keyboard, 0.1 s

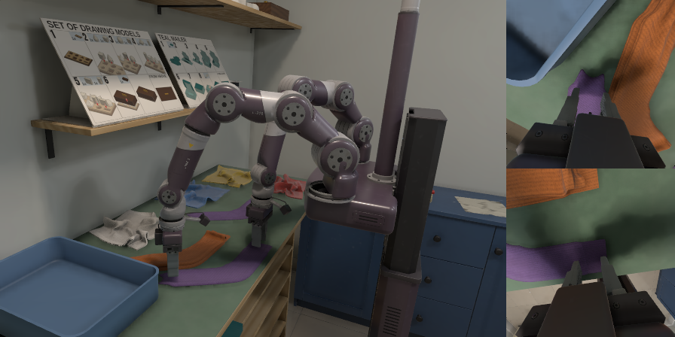R 47 566 1053, -1 100 0, 38 0 92, 38. L -195 566 874, 0 100 0, -20 0 98, 42. Base. Camera 1463, 1 29 96, 100 -5 0

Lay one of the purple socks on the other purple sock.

-
